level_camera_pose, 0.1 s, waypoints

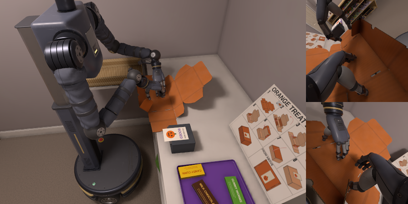R -11 719 852, 7 100 4, 88 -8 47, 52, tips 16 12 124, 21 79 126, 4 79 125, -13 79 122, -28 82 109. L 1 788 1001, 5 100 -2, -12 3 99, 96, tips 15 13 122, 21 -106 124, 4 -107 125, -12 -107 121, -28 -104 102. Base. Camera 1602, -2 67 74, 100 3 0
R497680463507600504588492547052t500500500i500500500m500500500r500500500l500500500 L500697500505600498488503599096t500500500i500500500m500500500r500500500l500500500 B500500500

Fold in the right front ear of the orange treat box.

R502673456502600501593498537050t499502500m500501500 L499700501503600498489502599090t499495501m502510502r500499500l500499499
